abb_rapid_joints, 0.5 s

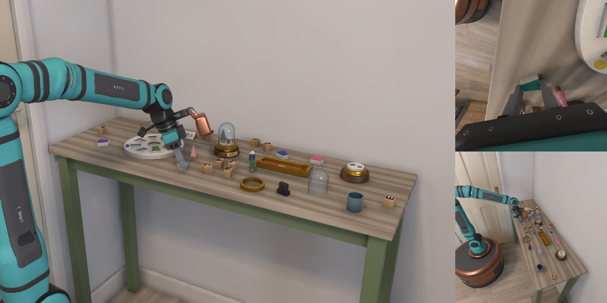R joints 12 -8 118 -18 57 56, 586 -167 23, 17 -29 -94, 87 50 0, 35. Camera -723 -836 662, 86 34 -38, 37 -93 1
MoveAbsJ [11.7,-7.6,118.1,-17.6,57.0,56.4], vmax, fine, tool0;
g_MoveTo 35.0;

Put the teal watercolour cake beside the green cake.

MoveAbsJ [11.6,-9.7,114.6,-13.5,59.6,42.0], vmax, fine, tool0;
g_MoveTo 29.0;
